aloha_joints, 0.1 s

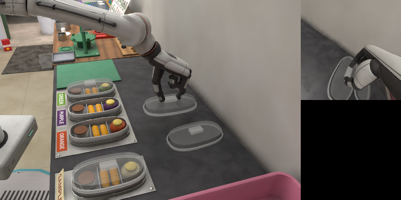R joints -1 20 86 3 45 -35, 748 73 90, 1 0 -100, 96 28 1, 25, tips 21 35 176, 21 99 177, 9 64 89, -14 61 80, -31 59 73. Torso joints 320. Base. Camera 666 -704 563, 1 84 -54, 100 -1 1
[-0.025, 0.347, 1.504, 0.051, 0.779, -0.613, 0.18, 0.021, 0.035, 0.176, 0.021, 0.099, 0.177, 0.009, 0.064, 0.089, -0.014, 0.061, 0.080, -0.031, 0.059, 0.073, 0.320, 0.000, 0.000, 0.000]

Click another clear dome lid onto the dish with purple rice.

[-0.033, 0.218, 1.622, 0.036, 0.791, -0.600, 0.07, 0.022, 0.041, 0.175, 0.023, 0.092, 0.177, 0.009, 0.064, 0.089, -0.014, 0.062, 0.079, -0.031, 0.059, 0.073, 0.320, 0.000, 0.000, 0.000]
